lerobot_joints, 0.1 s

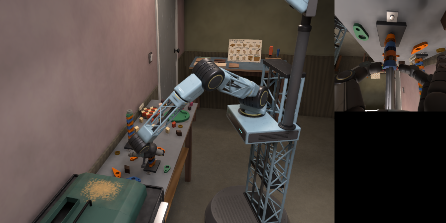R joints -41 57 -26 88 -16 69 50, 680 108 104, -21 -70 -68, 95 -32 3, 40, tips 0 -33 157, 30 120 161, 0 30 160, -30 118 163. Torso joints 556. Base. Camera 708 1483 1017, -8 -90 -43, -99 10 -2
{"j1.pos": -41.0, "j2.pos": 57.5, "j3.pos": -25.6, "j4.pos": 88.5, "j5.pos": -15.6, "j6.pos": 69.0, "j7.pos": 49.6, "grip.pos": 26, "thumb_x.pos": 0.0, "thumb_y.pos": -33.2, "thumb_z.pos": 157.4, "index_x.pos": 30.3, "index_y.pos": 120.4, "index_z.pos": 160.6, "middle_x.pos": 0.0, "middle_y.pos": 30.3, "middle_z.pos": 159.6, "ring_x.pos": -30.3, "ring_y.pos": 118.0, "ring_z.pos": 162.5, "t1.pos": 556.0, "forward.pos": 0.0, "left.pos": 0.0, "turn_left.pos": 0.0}

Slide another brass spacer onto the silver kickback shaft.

{"j1.pos": -37.2, "j2.pos": 60.4, "j3.pos": -24.3, "j4.pos": 78.0, "j5.pos": -7.8, "j6.pos": 79.3, "j7.pos": 52.8, "grip.pos": 26, "thumb_x.pos": 0.0, "thumb_y.pos": -33.1, "thumb_z.pos": 157.5, "index_x.pos": 30.3, "index_y.pos": 124.4, "index_z.pos": 157.6, "middle_x.pos": 0.0, "middle_y.pos": 30.4, "middle_z.pos": 159.5, "ring_x.pos": -30.3, "ring_y.pos": 123.5, "ring_z.pos": 157.9, "t1.pos": 556.0, "forward.pos": 0.0, "left.pos": 0.0, "turn_left.pos": 0.0}
